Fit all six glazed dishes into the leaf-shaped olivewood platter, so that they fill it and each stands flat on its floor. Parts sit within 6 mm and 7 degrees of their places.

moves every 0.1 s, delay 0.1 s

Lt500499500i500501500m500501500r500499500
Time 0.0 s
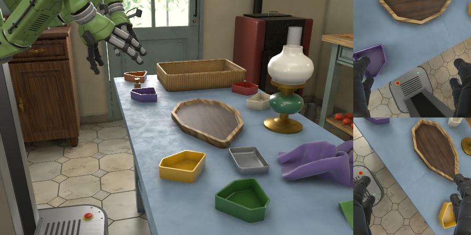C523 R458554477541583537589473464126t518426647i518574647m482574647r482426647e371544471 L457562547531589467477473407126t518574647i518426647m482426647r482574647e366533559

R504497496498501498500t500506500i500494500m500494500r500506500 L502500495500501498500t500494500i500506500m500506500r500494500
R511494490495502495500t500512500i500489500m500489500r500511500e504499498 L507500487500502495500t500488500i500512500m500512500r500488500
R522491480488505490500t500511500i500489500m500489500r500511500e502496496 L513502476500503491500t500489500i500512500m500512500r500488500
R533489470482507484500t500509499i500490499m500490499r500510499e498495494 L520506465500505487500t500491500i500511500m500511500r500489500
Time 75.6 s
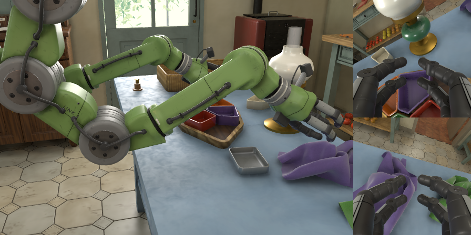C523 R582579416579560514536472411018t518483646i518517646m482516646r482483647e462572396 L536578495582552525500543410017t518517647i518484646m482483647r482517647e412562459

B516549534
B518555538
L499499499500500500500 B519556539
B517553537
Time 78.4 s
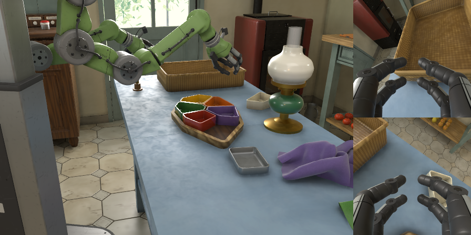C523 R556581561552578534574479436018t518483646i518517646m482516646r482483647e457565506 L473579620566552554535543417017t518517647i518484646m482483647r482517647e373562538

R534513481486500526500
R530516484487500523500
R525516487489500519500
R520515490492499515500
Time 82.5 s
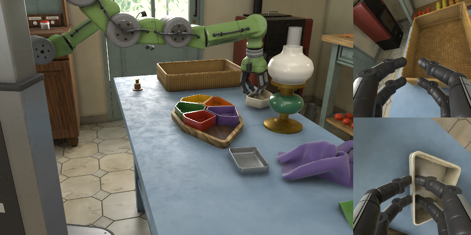C523 R573600551508599510579500439000t519495645i518509645m482508646r482494645e496538517 L473563619566552554535542416017t518517647i518484646m482483647r482517647e375557539

R475462490500521500500t500525484r500537473
R465464486500531500500e471506493 Le501500501
R459467484500537500500t500524484
R457474483499538501500
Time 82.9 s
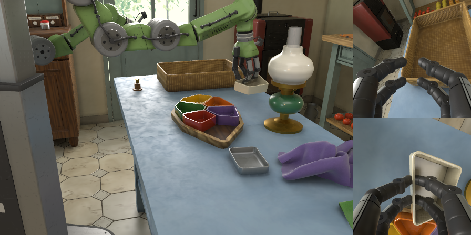C523 R562585547512599507553500416000t519495645i518509645m482508646r482494645e487540514 L473563619566552554535542416017t518517647i518484646m482483647r482517647e375557539

R459480484499537502500
R469488487500530501500
R479494491500520501500
R489498495499510502500
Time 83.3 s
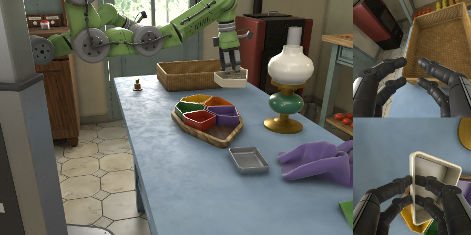C523 R548578540514599502509501400000t519495645i518509645m482508646r482494645e473544510 L473563619566552554535542416017t518517647i518484646m482483647r482517647e375557540

R496499498499504501500
hold
hold
hold
hold
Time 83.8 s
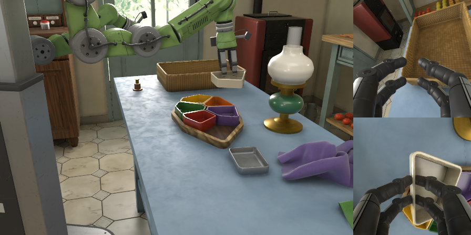C523 R546579540513599500503500400000t519495645i518509645m482508646r482494645e472544510 L473563619566552554535542416017t518517647i518484646m482483647r482517647e375557540

hold
L498499500
hold
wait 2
B502502496
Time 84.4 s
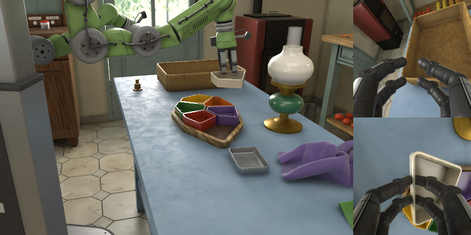C523 R546579540513599500503500400000t519495645i518509645m482508646r482494645e472544510 L473563620566552554535542416017t518517647i518484646m482483647r482517647e375557540

B508506485
R498498499 B517513469
B526519453
B533523441
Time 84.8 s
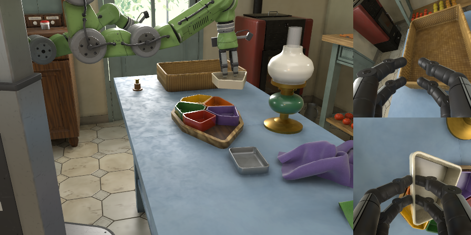C523 R547578535513599500498500400000t519495645i518509645m482508646r482494645e471544509 L478563618569552551531542415017t518517647i518484646m482483647r482517647e376557544

L498500502 B537526434
B539527430
B538526431
Rt500524485i500461472r500537474 B534524438
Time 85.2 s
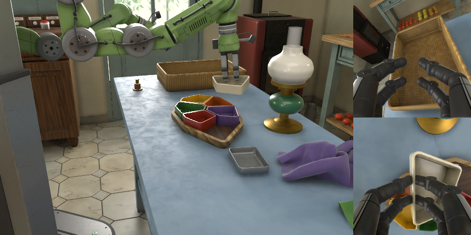C523 R546578520513599497479500402000t519495645i518509645m482508646r482494645e467544508 L494563615577552537515542410017t518517647i518484646m482483647r482517647e380557560

B528520448
B520515462
B511509479
hold
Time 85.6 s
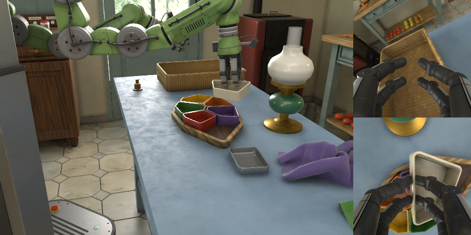C523 R544578507512599495464500407000t519495645i518509645m482508646r482494645e464544507 L508564609582552524500542409017t518517647i518484646m482483647r482517647e387557572

hold
hold
hold
hold
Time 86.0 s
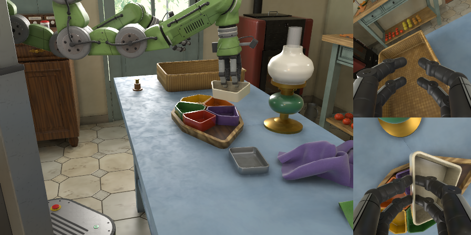C523 R544578505512599495463500407000t519495645i518509645m482508646r482494645e464544507 L509563607582552524499542409017t518517647i518484646m482483647r482517647e387557573

hold
hold
hold
hold
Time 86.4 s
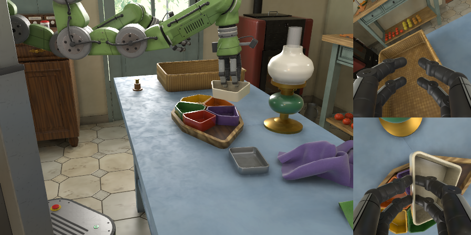C523 R544578506512599495463500407000t519495645i518509645m482508646r482494645e464544507 L508563608582552523499542409017t518517647i518484646m482483647r482517647e387557573

R498497495499507500500
R498496491499515501500
R497497485498525502500
R496499479498533503500
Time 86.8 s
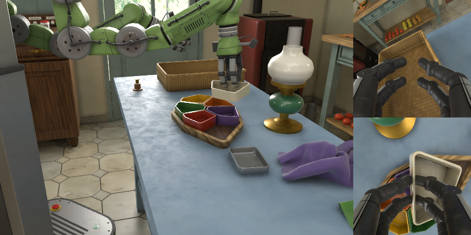C523 R544578504511599493454499411000t519495645i518509645m482508646r482494645e464543507 L508563608582552523499542409017t518517647i518484646m482483647r482517647e387557573

R496502475498537503500
R497505474498539503500e511489493 Le501500500
R497507474498540504500e511485491 Le501501500
R496508474499539504500e513486489 Le501501500
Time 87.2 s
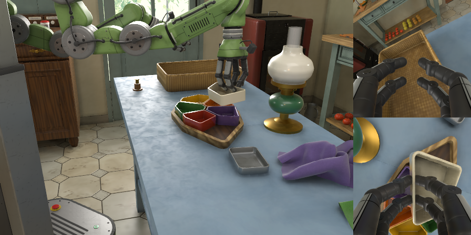C523 R543579493501599487415494447000t519495645i518509645m482508646r482494645e468541505 L508563608582552523499542409017t518517647i518484646m482483647r482517647e387557573

R496509473499539504500e514489487 Le501501500
R496509474500539504500e515493485
R496512474501538504500e514495483 Le501497500
R496514475501537503500e512499482
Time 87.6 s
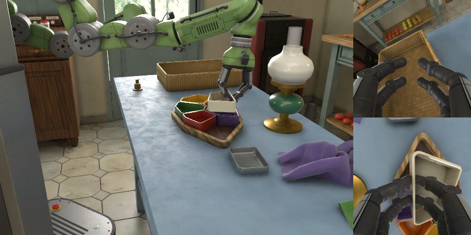C523 R541584482487599490401487503000t519495645i518509645m482508646r482494645e474536499 L508563608582552523499542409017t518517647i518484646m482483647r482517647e387558573

R497512480501529502500
R497510487501519501500
R498503494500509500500t500523486i500461471m500460472r500536475
R497500499500503500500
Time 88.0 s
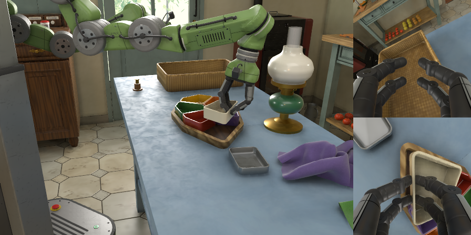C523 R540590474481598499412483544000t519495645i518509645m482508646r482494645e477537493 L509563607582552523499542409017t518517647i518484646m482483647r482517647e387558573

R498498500
hold
hold
R498503500501499500500
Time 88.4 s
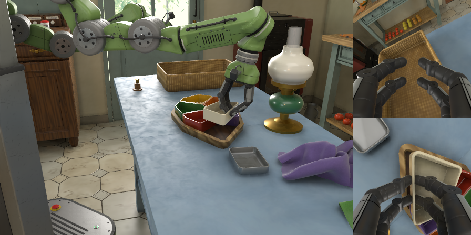C523 R540590474480598499413483547000t519495645i518509645m482508646r482494645e477537492 L508563608582552523499542409017t518517647i518484646m482483647r482517647e387558573

R498507501
R498509501501500500500
R498509501
R498510500
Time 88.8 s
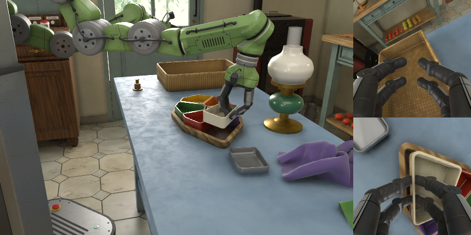C523 R540593474480598500413482546000t519495645i518509645m482508646r482494645e477539492 L509563608582552523499542409017t518517647i518484646m482483647r482517647e387558573

R498512500
R499512500
R499511500
R498509500
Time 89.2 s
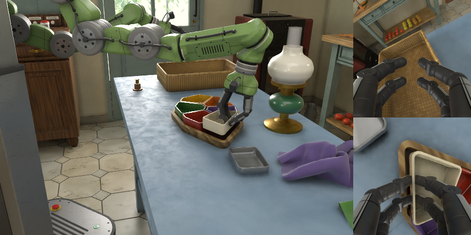C523 R540599474480598501413482546000t519495645i518509645m482508646r482494645e477543492 L508563608582552523499542409017t518517647i518484646m482483647r482517647e387558573

R498508500
R498506500 L498499500
R498503499
R499501500
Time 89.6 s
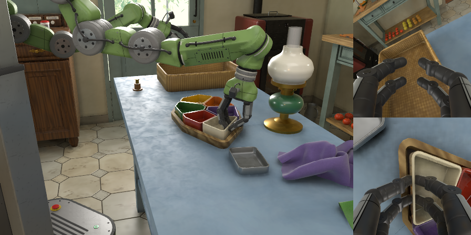C523 R540603474480598500413482546000t519495645i518509645m482508646r482494645e477545492 L508563608582552523499542409017t518517647i518484646m482483647r482517647e387558573

R499499500
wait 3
Rt500518490i500468480m500468480r500529483
Rt500506497i500488495m500488495r500511496
Rt500499500i500501500m500501500r500499500
R498500500t500499500i500501500
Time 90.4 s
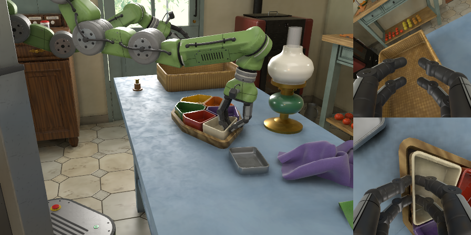C523 R540603474481598501413483546000t519494645i518509646m482509647r482493646e477545492 L508563608582552523499542409017t518517647i518484646m482483647r482517647e387558573

Rt500499499i500501499m500501499r500499499
Rt500498500i500501500m500501500r500498500
Rt500494500i500505500m500505500r500493500
Rt500486501i500513501m500513500r500485501
Rt500483501i500517501m500516500r500476501
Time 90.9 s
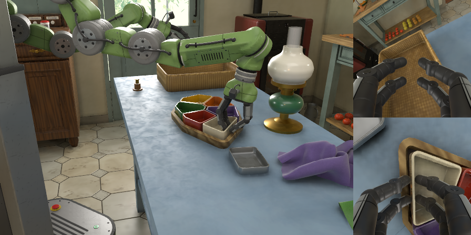C523 R540604474480598501413482546009t519489645i518514646m482513647r482491645e477546492 L508563608582552523499542409017t518517647i518484646m482483647r482517647e387558573

Rt500484501i500516500m500516500r500471501
Ri500509500m500510500r500472500
Rt500495500r500476501
R499498499r500497501
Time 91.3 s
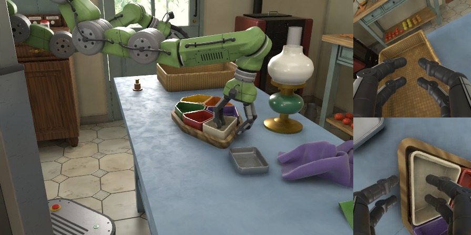C523 R540604474480598501413482546043t519471647i518530646m482530647r482463645e477546492 L508563608582552523499542409017t518517647i518484646m482483647r482517647e387558573

R499493499r500508501
R498488500r500511501
R498480501r500508501
R499474503500500499500
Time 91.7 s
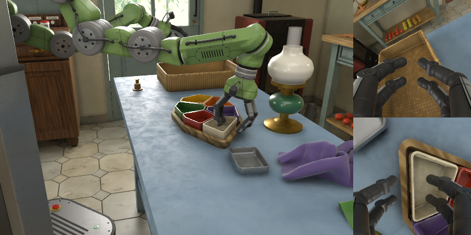C523 R540601474481598501413482546045t519470646i518530647m482531647r482467646e477544492 L508563608582552523499542409017t518517647i518484646m482483647r482517647e387558573

R502469511501500495500
R504467521501500490500e488491509 Le501500500
R506466533502500484500e481501515
R508466543503501480500
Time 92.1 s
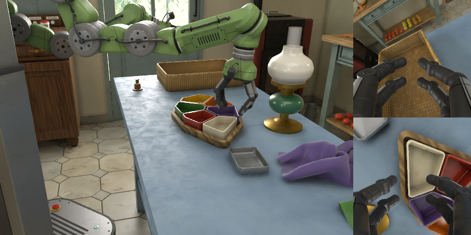C523 R542588481492600501412492546045t519470646i518530647m482531647r482470647e474540494 L509563608582552524499542409017t518517647i518484646m482483647r482517647e387558573

R509468548503501478500 Le501496500
R511469549503500477500
R511472550503500476500
R511474551503500476500
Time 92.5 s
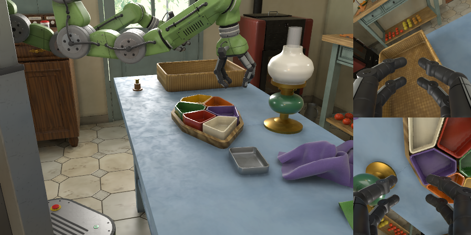C523 R548574501525597505414520547045t519470646i518530647m482531647r482470647e464547502 L508563608582552524499542409017t518517647i518484646m482483647r482517647e387557573

R511477551504500476500
R510480548504500476500
R507486538503500481500
R504492526502500487500
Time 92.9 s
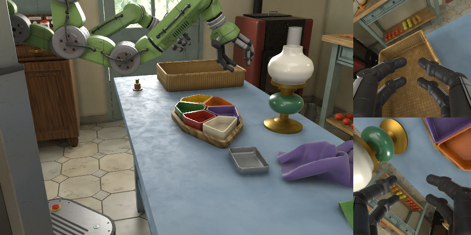C523 R553564523556582509425546548045t519470646i518530647m482531647r482470647e457558510 L508563608582552524499542409017t518517647i518484646m482483647r482517647e387557573

R502497513501500493500
hold
R499499500
hold
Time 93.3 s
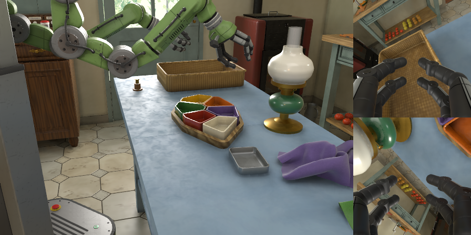C523 R555563528563577510430551549045t519470646i518530647m482531647r482470647e455562512 L508563608582552524499542409017t518517647i518484646m482483647r482517647e387557573

hold
hold
hold
hold
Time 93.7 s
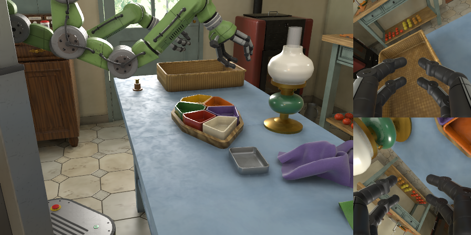C523 R555563528563577510430551549045t519470646i518530647m482531647r482470647e454562512 L508563608582552523499542409017t518517647i518484646m482483647r482517647e387557573

hold
hold
hold
hold
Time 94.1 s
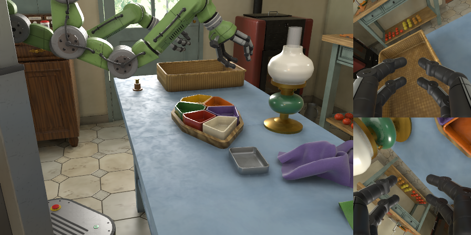C523 R555563528563577510430551549045t519470646i518530647m482531647r482470647e454562512 L508563608582552524499542409017t518517647i518484646m482483647r482517647e387557573

done
